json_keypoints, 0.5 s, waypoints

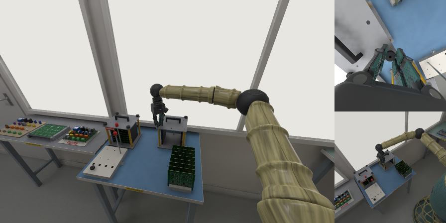R 845 -155 1074, 0 0 -100, -27 96 0, 23. Base. Camera 138 -25 1555, 85 -23 -48, -26 -97 0
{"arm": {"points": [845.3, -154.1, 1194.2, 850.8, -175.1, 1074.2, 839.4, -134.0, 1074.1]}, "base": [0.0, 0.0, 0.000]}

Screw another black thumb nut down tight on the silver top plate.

{"arm": {"points": [845.3, -154.3, 1187.4, 847.9, -164.3, 1067.4, 842.6, -145.0, 1067.4]}}
